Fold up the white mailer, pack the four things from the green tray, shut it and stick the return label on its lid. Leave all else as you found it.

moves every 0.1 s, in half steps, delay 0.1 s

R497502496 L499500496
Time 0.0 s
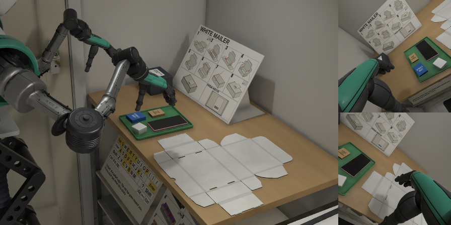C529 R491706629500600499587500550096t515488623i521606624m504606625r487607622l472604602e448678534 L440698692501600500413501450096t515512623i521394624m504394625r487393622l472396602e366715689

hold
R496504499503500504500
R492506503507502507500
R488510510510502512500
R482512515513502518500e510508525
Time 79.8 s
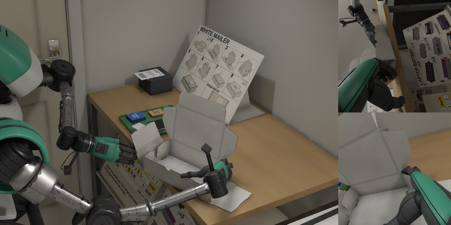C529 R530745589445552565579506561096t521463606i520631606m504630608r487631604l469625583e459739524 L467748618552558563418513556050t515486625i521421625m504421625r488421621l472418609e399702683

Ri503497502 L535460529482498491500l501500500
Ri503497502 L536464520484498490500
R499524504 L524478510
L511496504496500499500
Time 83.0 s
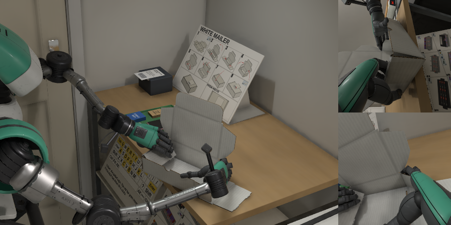C529 R530745590444552565578507562096t521463606i521630607m504630608r488631604l469625583e459739524 L496748621551575543423517561039t515468625i521411626m504418626r487426622l473438609e402697682

Ri501499500 L502504500t500496500l499504500
L502504500502500498500t500495500m500501500l500504500
L502502502504500497500t500495500l500505500
Lt501493497i500504500m500503499r500492500l499484502
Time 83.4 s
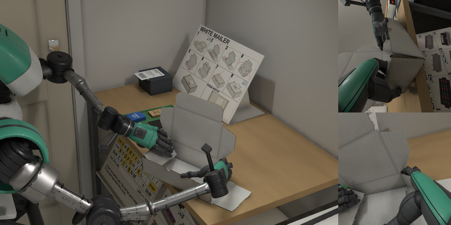C529 R530745590444552565578507562096t521463606i521630607m504630608r488631604l469625583e459739524 L496747621552573545423518561036t515464625i521409625m504417626r487427622l472444609e402697681

Rt477510504 L502502500504498497500t502479490i500513500m500508498l500472500
Lt504467482i500521499m500512497
Lt504466481i500520499m500511498r500499500
Lt505468483i500514498m500511498r500505499l501498499
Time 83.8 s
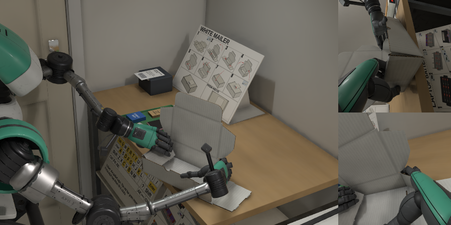C529 R530745590444552565578506562096t520463605i522630607m504630608r488631604l469625583e459739524 L495747623552571547422517560016t514454621i521422625m504424624r487419622l472419609e402697681

Ri499500500 L507500491500502500500t506472485i500510498m500512498l500504500
Li499511498r500505500
Rt479511505 Lr500504500
Rr500499501 L505502491r500504500
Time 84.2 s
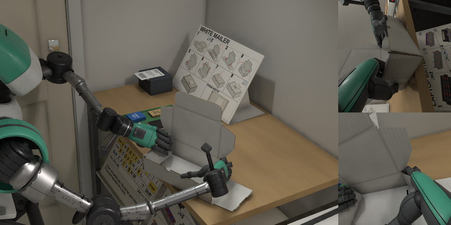C529 R530745590444552565578506562096t519463605i521630607m504630608r488631604l469625583e459739524 L495747623552571547422517561011t514452622i521426625m504426624r487425621l472421609e402697681

Rt479511506 Lt507472484i500507499
Lr500501500e500506500
Le494536501
Le488564500
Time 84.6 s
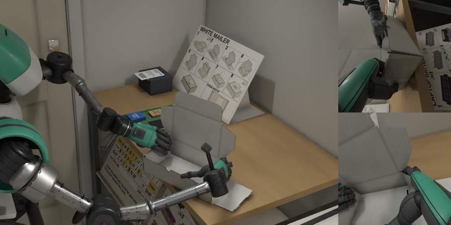C529 R530745590444552565578506562096t519463606i521630607m504630608r488630605l469625583e459738524 L495747623552571547422517561009t514452622i520428625m504427624r487426621l472421609e402698681

L504504489e485574494
Le484576489
L504504489e485576484
L504504489500502500500e484576478
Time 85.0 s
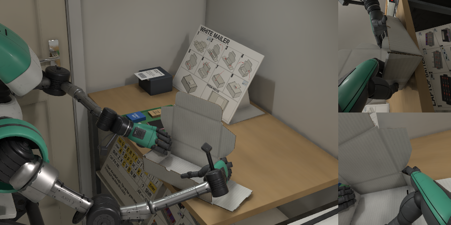C529 R530745590444552565578506562096t519463606i521630607m504630608r488630605l469625583e459738524 L495747623552571547422517560009t514452622i520428625m504427624r487426621l472421609e397717680

Rr500501499 Lt507473484e485576472
L504504489t507474485e484574466
L504506489e483574458
Lt507470485i500510498m501512497r500505499l500504500e484572452
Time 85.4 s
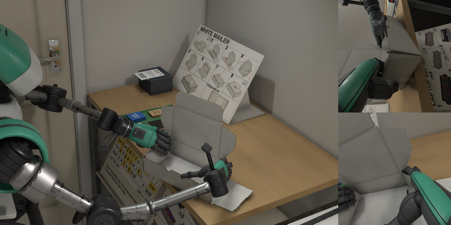C529 R530745590444552564578507563096t519463606i521630607m504630608r488631604l469625583e459738524 L496747623552571547422517561009t514451622i520428625m504427624r487426621l472421609e393733673

L504506487e484572444
L504506487500502500500e483570438
Rr500499501 Lt508469483m500511497r501505499l500503500e484564430
L504506487t508468483l500502500e486556429
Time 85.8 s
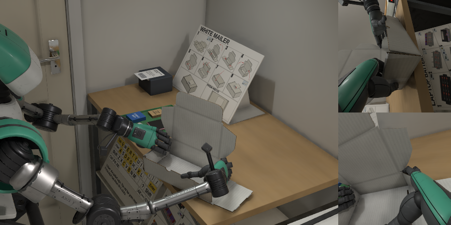C529 R530745590444552564578507563096t519463606i521630607m504630608r488631604l469625583e460738524 L496747623552571547422517560004t513450623i521432624m504430624r487427621l472425609e390744665

Lr501505499e492534451
Lt509468482
Lm501511496
hold
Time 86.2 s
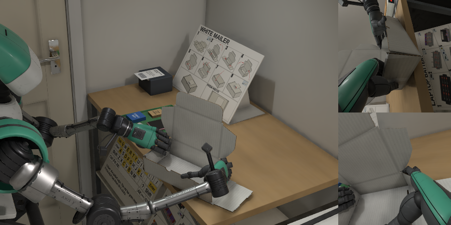C529 R530745589444552564578507563096t519463606i521630607m504630608r488631605l469625583e459738524 L495747623552571548422517560004t513450623i521432624m503430625r488427621l472427609e388751655

Ri501499500
R499524504 L505508491t510468482
R496518503i502499500 L500510498502502498500
R494516499507502493500 L498512502505504495500
R491516497507508493500i502500501 L503512506507508493500i500507498r500506499l500502500
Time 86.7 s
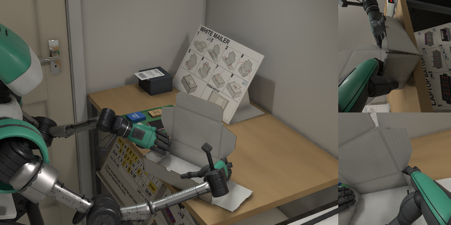C529 R530744589444552564578507562096t518463606i520630606m504630608r488631605l469625583e459738524 L495747623554569548423517561003t514449623i521431625m504429625r488427621l472426609e387751656

R489518494507516493500 L512512510507514493500t509471483
R482520491507524493500 L519512515507520493500m501514495r500507498
R478522490505530493500 L522512521507526493500t509472484i499509497l501502500
R474522492505532495500 L524512522505528493500
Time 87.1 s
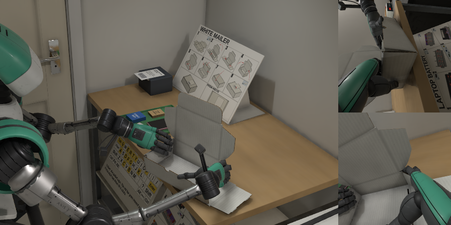C529 R528744587453552572586506551096t516464607i521631606m504630608r488631605l469625583e454744521 L498747625563563545432517571003t515447623i521429624m504428625r487426622l472427609e384750660

R475522496505532495500t482510504i501497502 L526512524503530495500
R475522496505532493500 L528512524502530498500
R475522498505530493500i500497502 L530512523500530500500
R475522498505530493500i500497502 L532512521498530500500t508473485r500508498
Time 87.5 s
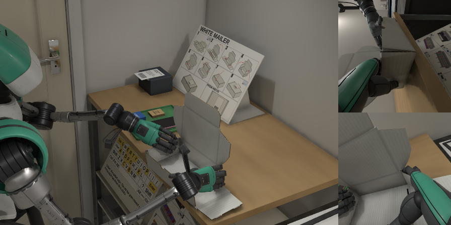C529 R523744584473552581596506527096t515464606i522631606m504630608r488631605l469625583e440755517 L504747628574561529453516587003t515447623i520429624m504428625r487426622l472428609e385740672

R478522500503532493500 L536512520498530498500
R478522500503532493500e435530487 L536512518498530498500
R480520501503528493500t484510505i501496503e443522475 L533512517498528498500
R484520503503522491500e454516479 L529512513500522498500
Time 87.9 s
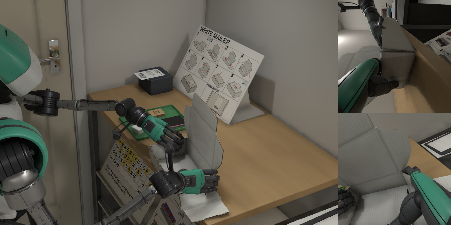C529 R519744583491552585600507507096t515464606i521630606m504630608r488631605l469625583e431760516 L510747630578561513471517594003t515447623i520429624m504428625r487425622l472428609e389732677

R490516502501512496500e475506482 L522510512500516498500
R502508498500502510500e510492478
R511498492499496520500t484509504 Lt509474485l501500500
R516492485498492525500t487507503i499496502
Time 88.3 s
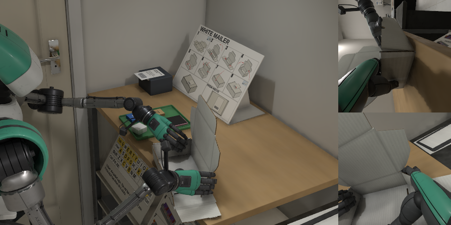C529 R519744582493551585599514500096t509467608i523629607m504630608r488631605l469625583e429760511 L513747631578562506480516597003t515447623i520429624m505428626r487426622l472428609e393730676

R511490484498494523500t493504502
R505494491500496512500t498501500i499500499 L500506502
R502500498500498502500t501499499i500503498 Lt506475486i500509499l500501500
Rt503497498
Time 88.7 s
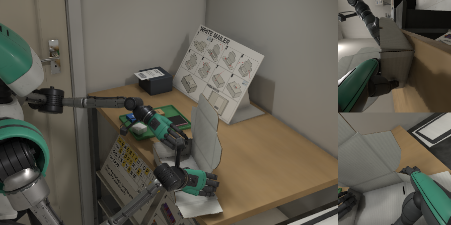C529 R520742580483550585596528503096t502470609i521627608m504630608r488630605l469625583e437756511 L513748632578562506480516597003t516447623i521429624m505428625r487426621l473428609e393729676

Rt504497498i500502499
Rt506496498
Rt509496498
R495502497t508496498
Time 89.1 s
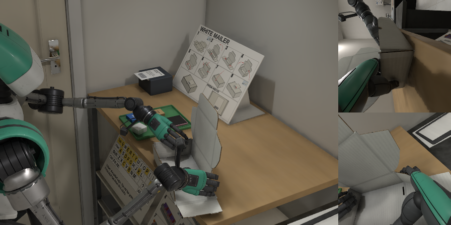C529 R520742580483551585596528503096t509466607i521629607m504630608r488630605l469625583e437756511 L513748632578562506480516597003t516447623i521429624m505428625r487427621l473429609e393730676

Rt506498499
hold
hold
L500512500
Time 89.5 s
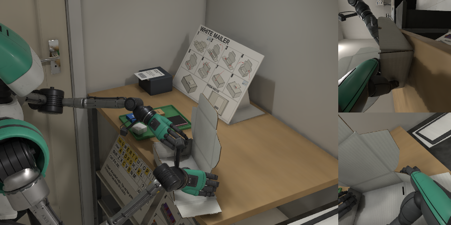C529 R520742580483551585596527503096t515464606i521629607m504630608r488630605l469625583e437756510 L513748632579562505480517597003t516447623i521429624m505428626r487427621l473429609e393730676

L500522500t505476486r501508497l500499500
L498528500
R500502500 L500536500
L500536500t505469481i500511497m500511496r500504500
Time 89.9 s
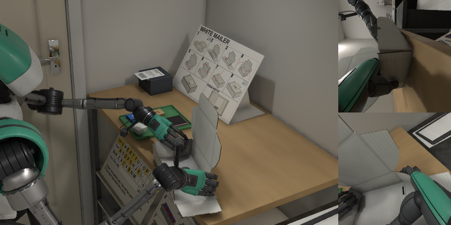C529 R520741579483551585596527503096t515464606i521629607m504630608r488630605l469625583e437756510 L513748632579561505480518596003t515447622i521429624m505428625r487427621l473428609e392730675

hold
hold
hold
L498518498504498497500t507468480i500513497m500512496r501506499l500501500
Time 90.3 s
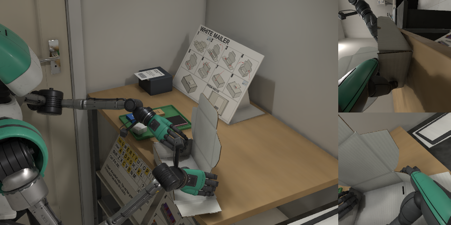C529 R519741579483551585596527503096t515464606i521629607m504630608r488630605l469625583e437756510 L513749632579562505479518596003t514447622i521429624m504428626r487426622l473428609e392731675

L497504496504494497500t505475486i500510498m500509497r501504499
L497502494t502491496i500504499m500504499r500502500
Lt500501500i500499500m500501500r499500500l500499500
Lt500501500m500499500r499500500l500498500
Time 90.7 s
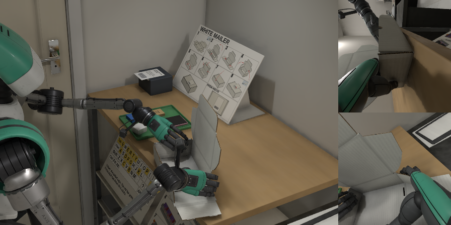C529 R520742580483551585596528503096t515464606i521629607m504630608r488630605l469625583e437756510 L513748631578562508477517596006t514448623i521428624m504426626r487424622l472428609e392730676

Lt500501500i500498500m500499500r500499500l500497500
L498504500t500502499i500497500m500498500r500498500l500497500
R498504500 Lt500508498i500494500m500495499r500494500l500494500
Lt501522499i500486501m500490499r501489500l500491500
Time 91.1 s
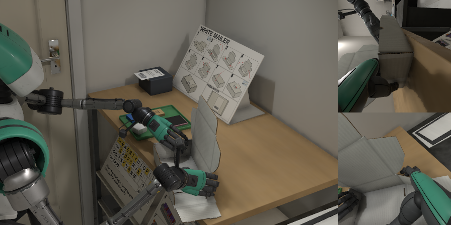C529 R520742580483551585596528503096t515464606i521629607m504630608r488630605l469625583e437756510 L513748631579561508477517596012t514452622i521424624m504424626r486421622l472424610e392730676

Lt501531501i500480500m500487499r501487500l500487499
Lt501525502i500481499m500492500r501493499l500491500
L500496498500500502500t501515502i500486499
L503460491495496517500t500512501i500487498m500494500r500494500l500495499e525468504
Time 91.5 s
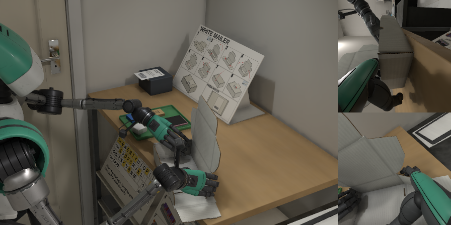C529 R520742580483551585596527503096t515464606i521629607m504630608r488630605l469625583e437756510 L513748631578562508477517596057t515480623i521403624m504412625r488410622l472411609e392730676

L505422481487490533500t500512501i500494500m500491500r500490500l500493497e549442502
L498418478482476548500i500501501m500493500r500493500l500495498
L488438478475460559500i500506502m500499500r500499500l500497499
L482458477472448560500t500502500i500507501m500503500r500503500l500499500
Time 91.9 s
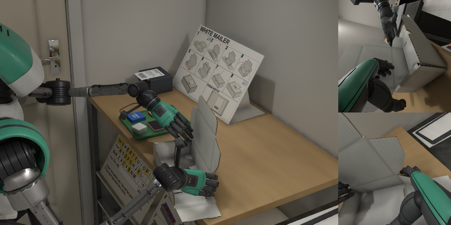C529 R520742580483551585596528503096t515464606i521629607m504630608r488630605l469625583e437756510 L512734627551585509454518587077t515493625i521398625m504405625r488402622l472407608e403718675

L480474475471442554500i500506501m500504500r500504500l500501501
L485486470467436546500i500505500m500504500r500504500l500503501
L494494465464432541500i500504500m500504500r500504500l500503501
L503502459463430531500i500504500m500504500r500504500
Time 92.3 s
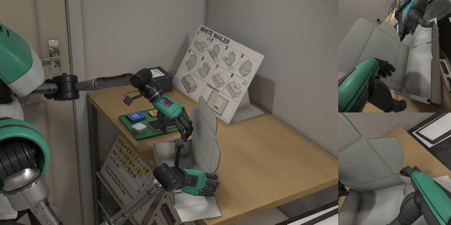C529 R520742580483551585596528503096t515464606i521629607m504630608r488630605l469625583e437756510 L507730621514599501415512552071t515494625i521405625m504410625r488407622l473411609e410713670

L511510456461428521500i500504500r500504500
L517526455460428515500i500504500r500503500
L517544457464434512500i500505500
L511572470477456506500e501534480
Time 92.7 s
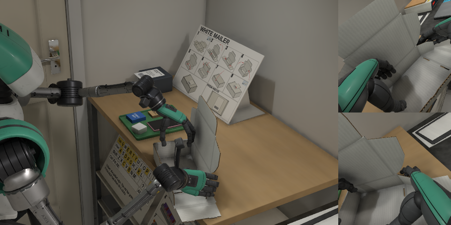C529 R520742580483551585596528503096t515464606i521629607m504630608r488630605l469625583e437756510 L511735610506597477400506499067t515494625i521410625m504412625r488411622l473412609e413718664

L504588485490478502500e488534492
L500572498
L498546500
L496536501500500500500
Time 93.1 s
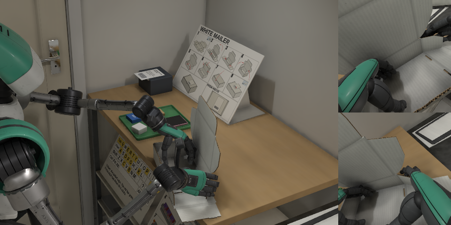C529 R520742580483551585596528503096t515464606i521629607m504630608r488630605l469625583e437756510 L512749608508596473401505489066t515494625i521412625m504412625r488411622l473412609e412723662

L498532502
L498524500
hold
L498524500
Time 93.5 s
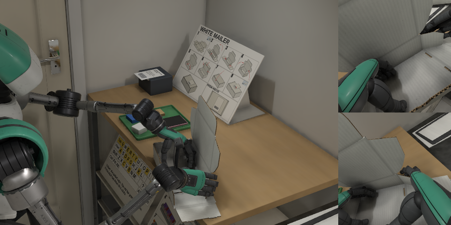C529 R519741579483551585596527503096t515464606i521629607m504630608r488630605l469625583e437756510 L512751608508596473401505489067t516494624i521412625m504412625r488411621l473412609e411724662

hold
R502502498498498500500
R505504481490486500500
R508506464482476499500 Lr499501501
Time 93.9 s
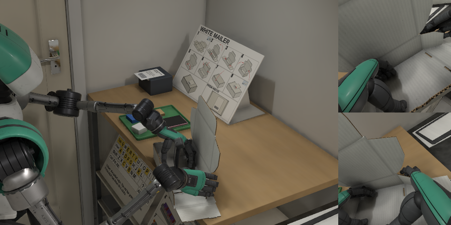C529 R520742578479553582596527506096t515464606i521629607m504630608r488630605l469625583e438755509 L512751608508596473401505489067t516494624i521412625m504412625r488411621l473412609e411724662

R501508457477472496500 Lt498500500
R489510461478474491500
R477518473485482484500 Lt498499500
R471524483490488475500
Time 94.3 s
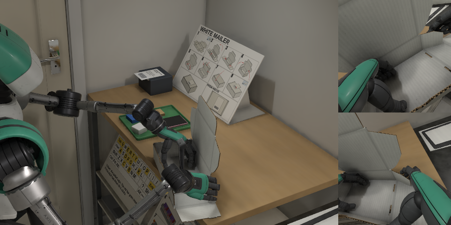C529 R518744570470565570595524519096t515464606i521629607m504630608r488630605l469625583e442751504 L512751608508596474401506489067t516495624i521412625m504412625r488412622l473412609e411724662

R477532486495492468500
R488532488498494466500t500502503m500497503r500497503l501497503 Lr499501500
R499520494498496478500t500508507m500492507r500492507l502493508
R508506499497498492500t500511509m500488510r500488510l502491510
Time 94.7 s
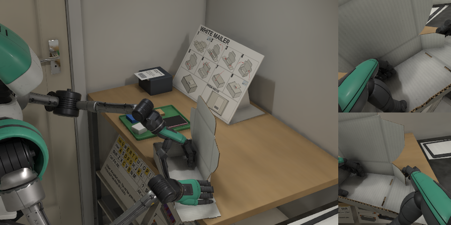C529 R514750566482573566597502524096t515467609i521630606m504627611r488627608l470622587e432755498 L512751608508596473401505489067t515494624i521412625m504412625r488411621l473411609e411724662

R512498500t500510508m500488510r500487509l501492508 Lt498499501
R512496500496500501500t500507505m500493505r500487508l501490508
R512496500496500501500t500505503m500503497r500487507l500489508 Lr499501501
R512498498496500501500t500504502r500489505l500490508
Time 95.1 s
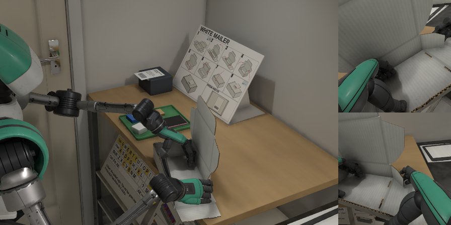C529 R516749566482575564597502525096t515477617i521630607m504617620r488613618l472611597e434754498 L512751608508596473401505489067t515494625i521412625m504412625r488411621l473411609e411724662

R514496498496500499500t500504502r500489502l500490507 Lt498500500
R512496500t500505502r500489501l501492505 Lt500496500i500503500m500501500
R509500503t500506503r500488500l501494503 Lt500490500i500506500m500503500
R505502503498500500500t500507504r500488500l501493503 Lt500485499i500508500m500504500
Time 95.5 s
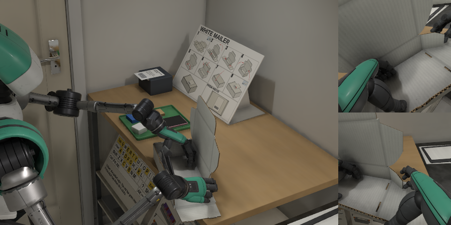C529 R519748566482576562597502525096t515484620i521630607m504623615r487596622l472598605e437753498 L512751608508596473401505489064t515494625i521415625m504413625r487411622l473411609e411724662

R505502503t500504503r500488500l500491504 Lt500488499i500504500m500502500r500501500
R505504505t500500499i500497502m500498501r500528491l499520487 Lt500492500i500499500
R505504505498500500500l499524485 Lt499497500i500496500m500498500r500502500
R507504505t501505500i500492506m500493504r500522495l500515490 Lt499499500i500496500
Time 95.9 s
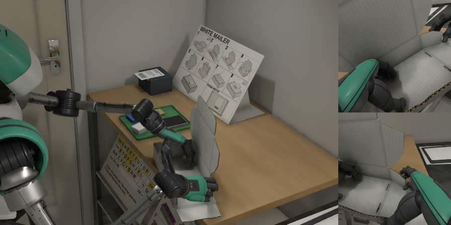C529 R519748566482577561597503525096t514486621i521628608m503625614r487607618l472611598e438752499 L511751608508596473401505489059t516490624i521417625m504415625r488410622l473411609e411724662

R505502505t501507502m501490505 Lt499500500i500497500
R503502506500500498500t500507502m501489505r501506499 Lt499500500i500498500
R503504508498498498500t500506502i500494504m501490504 Lt499500500m500498500
R503504508t500506501 Lt499501500i500499500
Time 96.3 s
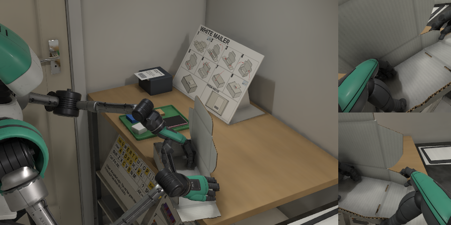C529 R520747567483578561597503524096t514491623i521625611m503623616r487606620l473610598e439752499 L512751608508596474401505489062t516491624i521414625m504414625r488411621l473411609e411724662

R503504508t500506501i500495503m501491503 Li500499500
R501504508498498498500t501506501i500494503m501491503
R502504510t501506501m501490503 L498524498
Rt501506502i500494504r501509497 Lt499502500
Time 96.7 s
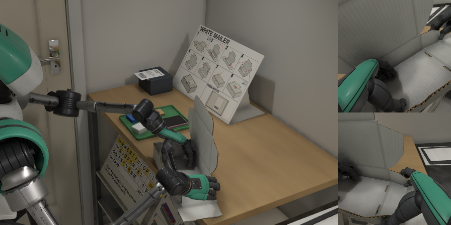C529 R521747567483578560597503524096t514494623i521624611m503622617r487605620l473610598e439751499 L512751608509596474401506489062t516491624i521414625m504414625r487411621l473411609e411724662

R501504508t501507502i500494504m501490504 Li500499500
Ri500493504m501489504
Rt500507501
Rt500508500
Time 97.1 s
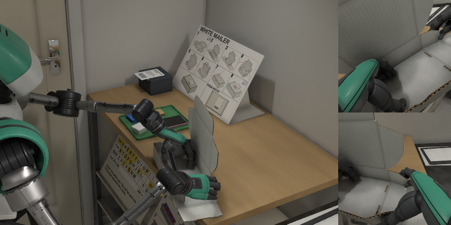C529 R522747567483578560597503523096t515498625i521623612m503621617r487604620l473610598e440751499 L512751608509596474401506488063t516491624i521413625m504413625r487411621l473411609e411724662

Rt499508500i500493503m501489503r501510497
Rt500507501
Rt500507501i501492504m501488503r501510497
Rt500507501
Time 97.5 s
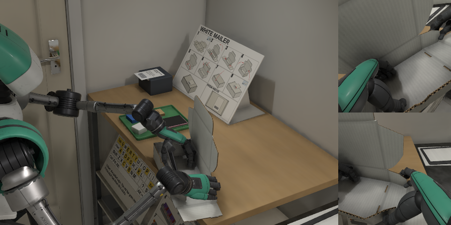C529 R522747567484578560597503523096t514504625i521621613m503620618r487603621l473610598e440751499 L512751608509596474401506488063t516491624i521413625m504413625r487411621l473411609e411724662

R500506502t500508500
R503504493t501507500i500492504m501488503
R509502480498496498500t501507500i500491504r500511497
R516500463496496499500t501516502i499482509m500479507r500505500l499498502
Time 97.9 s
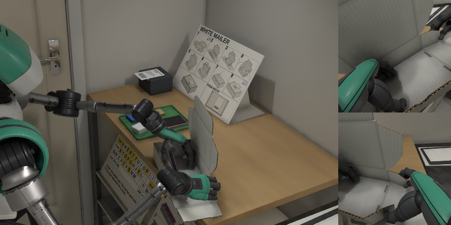C529 R522747566483579559597503525093t514510625i522619614m505618618r488601621l473610598e440751499 L511751608509596473401506489063t516491624i521413625m505414625r488411621l473411609e411724662

R526498451t502517502i499482509m499479507r499502502l499494504
R532500452t502515501i499485507m498481506r498503501
R537504467t501513498i499486505m500489503r499504499
R545506492t502524489i499478505m500481500r500497499l500495503
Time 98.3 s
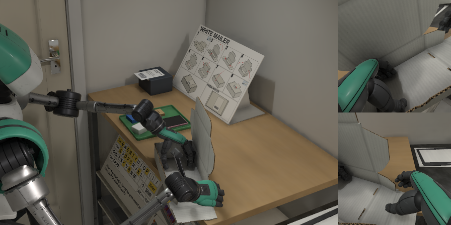C529 R527747557482579558597503526057t516527627i521602623m504597626r487603623l472604602e442748496 L511751608509596474401506489063t517492624i521413625m504414625r488411621l473411609e411725662

R539504506t499490498i500475502m500479500r500475500l500478506
R521504507m500484499r500477500l501475506
Rr500480499l501482503
Rl501493501
